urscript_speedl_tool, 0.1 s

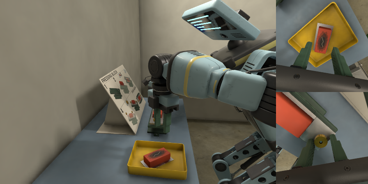R 99 337 856, 0 100 1, -70 -1 71, 34. L 73 293 536, -1 100 0, 48 0 -88, 42. Base. Camera 1229, -1 30 95, 100 3 0

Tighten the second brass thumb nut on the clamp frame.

speedl(in_tool([0.000, 0.000, 0.000, 0.02, 0.02, -2.07]), a=5) # right
rq_move(176) # right
speedl(in_tool([0.000, 0.000, 0.000, 0.00, 0.00, 0.00]), a=5) # left
rq_move(157) # left
set_base([0.000, 0.000, 0.00])
